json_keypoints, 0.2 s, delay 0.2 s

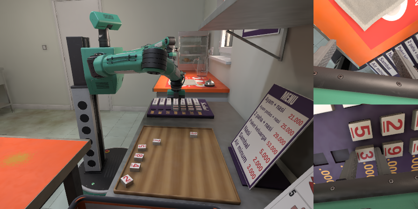R 520 -176 39, 0 0 -100, 99 -12 0, 33. L 520 242 254, 0 -1 -100, 56 -83 0, 110. Base. Camera 376 -1247 424, 2 95 -32, 100 -2 -2
{"right": {"points": [520.5, -176.2, 158.8, 493.7, -173.0, 38.9, 546.2, -179.3, 38.6]}, "left": {"points": [520.6, 242.3, 374.2, 556.5, 187.8, 254.4, 483.7, 295.5, 254.1]}, "base": [0.0, 0.0, 0.000]}

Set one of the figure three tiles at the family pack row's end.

{"right": {"points": [520.3, -176.0, 157.9, 485.8, -171.9, 38.2, 553.2, -180.1, 37.7]}, "left": {"points": [520.8, 242.2, 374.1, 556.7, 187.7, 254.2, 483.9, 295.4, 254.0]}}
